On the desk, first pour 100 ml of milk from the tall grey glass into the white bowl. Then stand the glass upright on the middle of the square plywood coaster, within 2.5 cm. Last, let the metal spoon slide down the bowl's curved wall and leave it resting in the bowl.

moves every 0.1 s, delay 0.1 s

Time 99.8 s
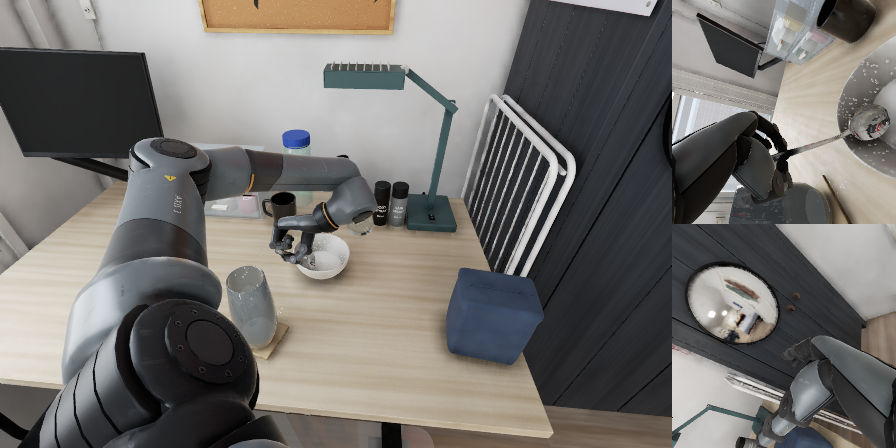C538 R606569300468507594592525529096t517487622i529606624m506607625r482607621e592599168 L464626385460583461585518450000t517462607i524448608m506455563r486457556e441553342

hold
hold
hold
hold
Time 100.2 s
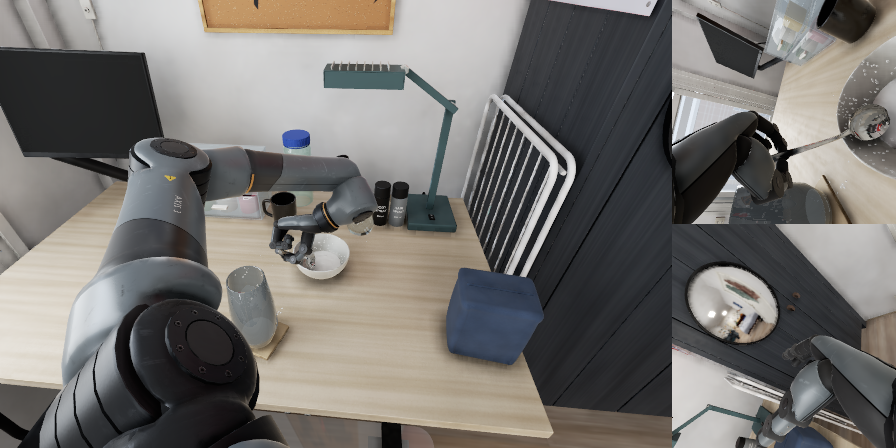C538 R606569300468507594592525529096t517487622i529606624m506607625r482607621e592599168 L464626385460583461585518450000t517462607i524448608m506455563r486457556e441553342

hold
hold
hold
hold
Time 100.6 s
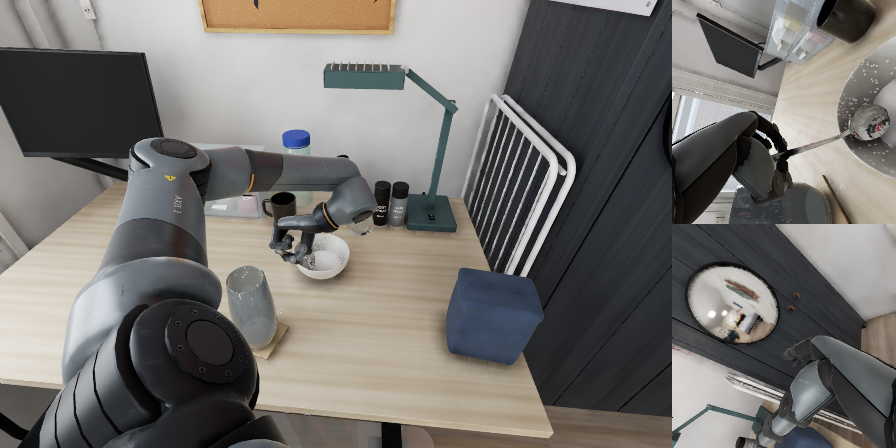C538 R606569300468507594592525529096t517487622i529606624m506607625r482607621e592599168 L464626385460583461585518450000t517462607i524448608m506455563r486457556e441553342

hold
hold
hold
hold
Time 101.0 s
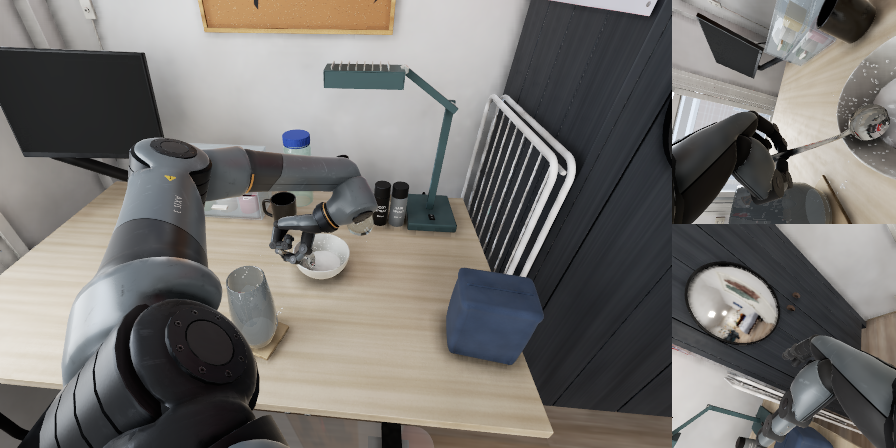C538 R606569300468507594592525529096t517487622i529606624m506607625r482607621e592599168 L464626385460583461585518450000t517462607i524448608m506455563r486457556e441553342

hold
hold
hold
hold
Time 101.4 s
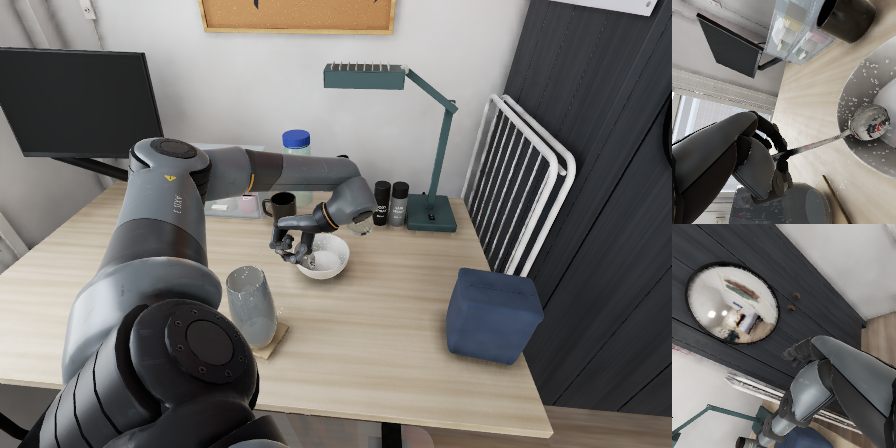C538 R606569300468507594592525529096t517487622i529606624m506607625r482607621e592599168 L464626385460583461585518450000t517462607i524448608m506455563r486457556e441553342

hold
hold
hold
hold
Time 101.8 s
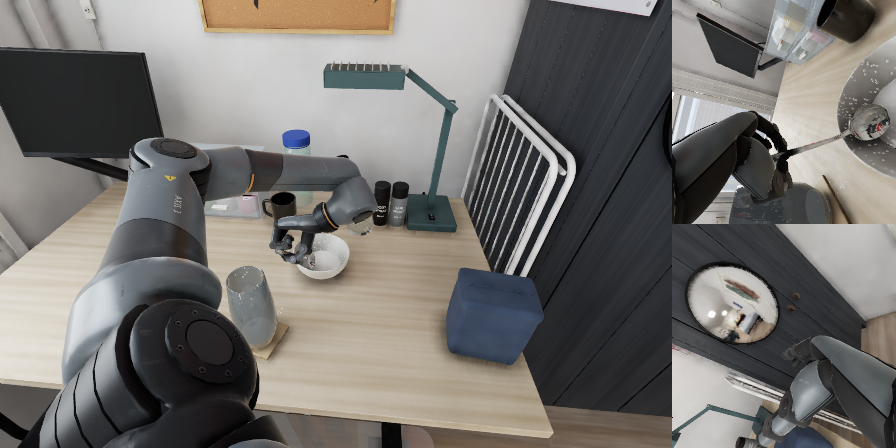C538 R606569300468507594592525529096t517487622i529606624m506607625r482607621e592599168 L464626385460583461585518450000t517462607i524448608m506455563r486457556e441553342

hold
hold
hold
hold
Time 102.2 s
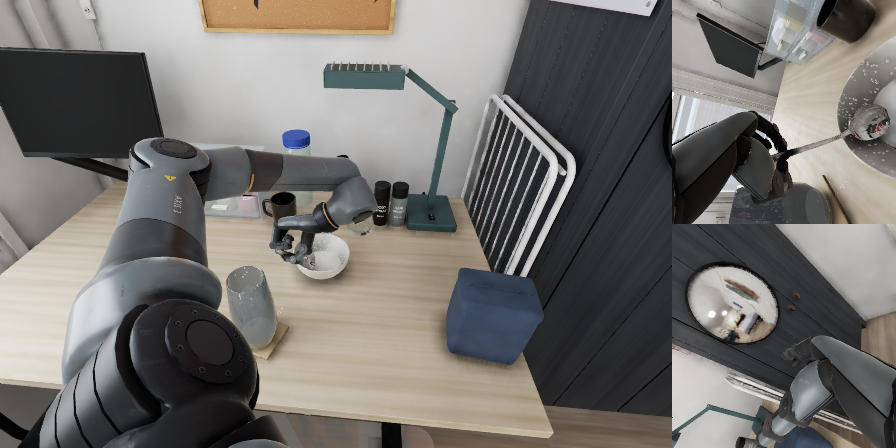C538 R606569300468507594592525529096t517487622i529606624m506607625r482607621e592599168 L464626385460583461585518450000t517462607i524448608m506455563r486457556e441553342

Lt501495498
hold
hold
hold
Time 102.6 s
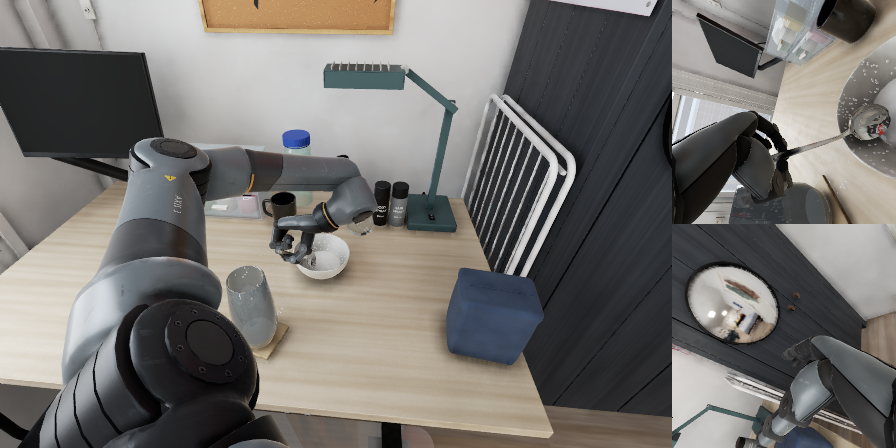C538 R606569300468507594592525529096t517487622i529606624m506607625r482607621e592599168 L464626385460583461585518450000t517461607i524448608m506455563r486457556e441553342

L500500500498497498500
L500501500496494496500
L499501500495492494500
L499502499494491493500
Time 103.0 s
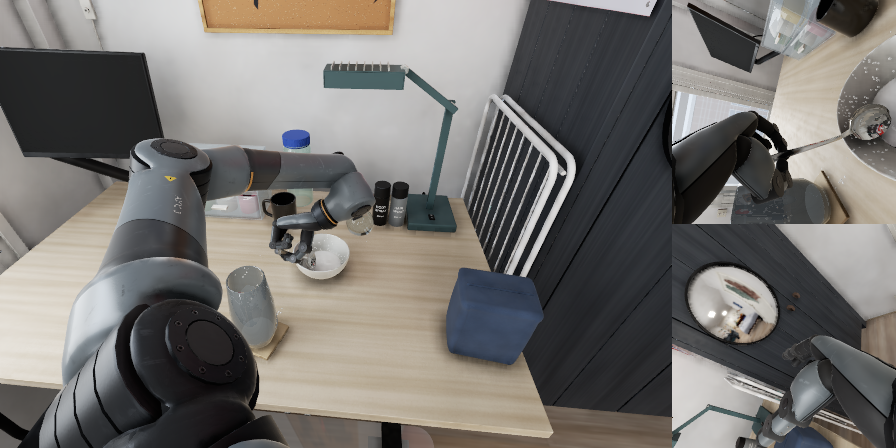C538 R606569300468507594592525529096t517487622i529606624m506607625r482607621e592599168 L464626384466583456588512454000t517461607i524448608m506455563r486457556e441554343

L499501499493490492500
L499502498492490491500
L498502498492489491500
L498503498493489492500
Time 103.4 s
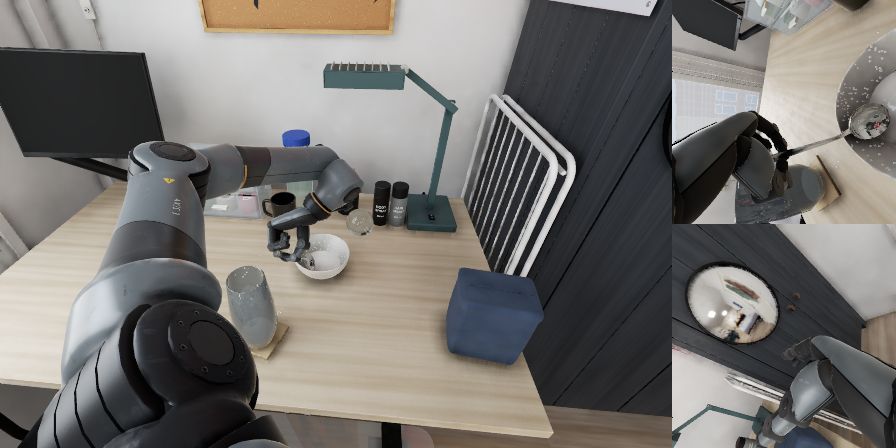C538 R606569300468507594592525529096t517487622i529606624m506607625r482607621e592599168 L464627383483581443594497467000t517461607i524448608m506455563r486457556e440554342

L498503498493490492500
L498503498493490492500
L498502498494491493500
L498502498495493495500
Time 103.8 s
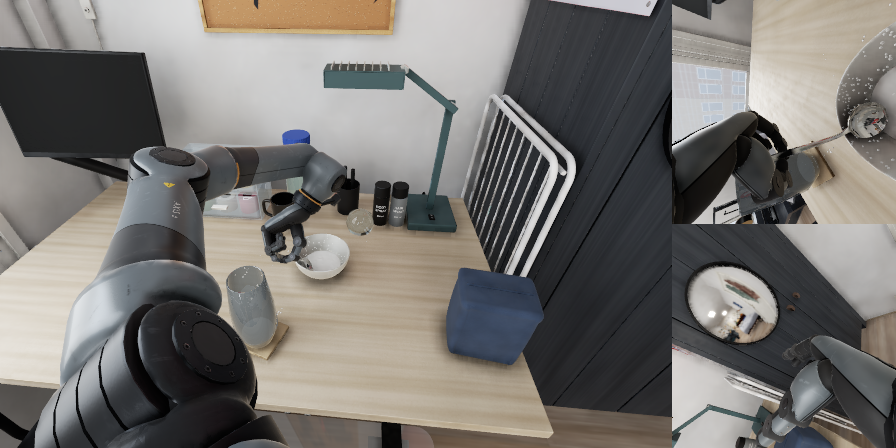C538 R606569300468507594592525529096t517487622i529606624m506607625r482607621e592599168 L464627382502575434597483483000t517461607i524448608m506455563r486457556e440556342

hold
L500501500499499499500
hold
hold
